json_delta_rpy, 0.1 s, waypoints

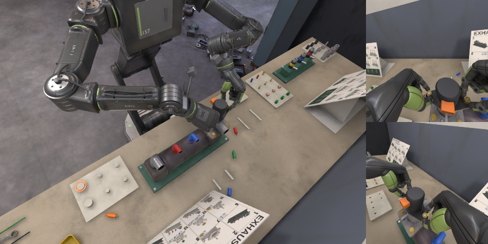R 523 -43 215, -23 38 -90, 86 51 0, 3, tips 15 34 124, 15 60 126, 7 44 74, -10 40 66, -21 39 60. L 519 59 216, 23 -37 -90, -86 -51 -1, 3, tips 15 -34 124, 16 -61 125, 6 -43 74, -10 -40 66, -21 -39 59. Base. Camera 769 -378 821, -40 35 -85, 58 81 6

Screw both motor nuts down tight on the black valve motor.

{"right": {"position": {"x": 0.5, "y": -1.0, "z": -1.2}, "rotation": {"roll": -0.2, "pitch": 0.2, "yaw": -0.2}, "grip": 0.00, "thumb": {"thumb_x": 1.0, "thumb_y": 2.6, "thumb_z": -1.1}, "index": {"index_x": 1.0, "index_y": -6.9, "index_z": -2.0}, "middle": {"middle_x": 0.0, "middle_y": 0.1, "middle_z": -4.1}, "ring": {"ring_x": 0.0, "ring_y": 0.0, "ring_z": -3.0}, "little": {"little_x": 0.8, "little_y": 0.0, "little_z": -4.1}}, "left": {"position": {"x": 1.0, "y": -0.6, "z": -1.1}, "rotation": {"roll": 0.1, "pitch": 0.2, "yaw": -0.2}, "grip": 0.01, "thumb": {"thumb_x": 1.0, "thumb_y": -6.1, "thumb_z": -1.9}, "index": {"index_x": 1.0, "index_y": 5.3, "index_z": -1.9}, "middle": {"middle_x": 0.0, "middle_y": 0.0, "middle_z": -3.0}, "ring": {"ring_x": 0.0, "ring_y": 0.0, "ring_z": -3.0}, "little": {"little_x": 1.0, "little_y": 0.0, "little_z": -3.0}}, "base": {"forward": 0.6, "left": 0.1, "turn_left": 0.0}}
